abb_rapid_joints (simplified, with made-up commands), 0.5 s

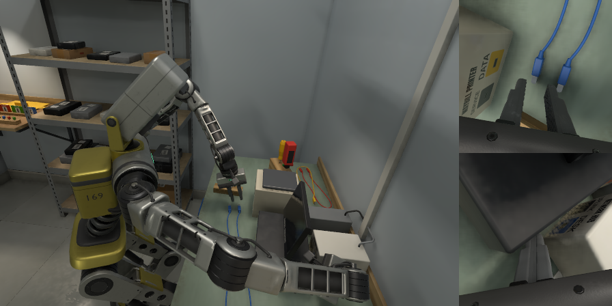R joints 94 62 -118 49 -29 76 -162, 513 -438 34, 21 63 -75, 64 49 59, 0. L joints 131 -7 -135 100 -62 37 -27, 423 -49 57, 26 -10 -96, -90 35 -27, 25. Torso joints 292. Base. Camera 49 -778 697, 36 80 -47, 92 -38 5
T_ROB_R: MoveAbsJ [94.4,61.7,-118.3,49.4,-28.7,75.6,-162.4], v10, fine, tool0;
T_ROB_R: g_MoveTo 0.0;
T_ROB_L: MoveAbsJ [130.9,-7.2,-134.6,100.3,-61.8,36.8,-26.6], v10, fine, tool0;
T_ROB_L: g_MoveTo 25.0;
Set_torso [291.6];
Set_base [0.0,0.0,0.0];

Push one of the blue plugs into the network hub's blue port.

T_ROB_L: MoveAbsJ [123.4,-7.0,-133.9,97.1,-70.9,38.8,-21.5], v80, fine, tool0;
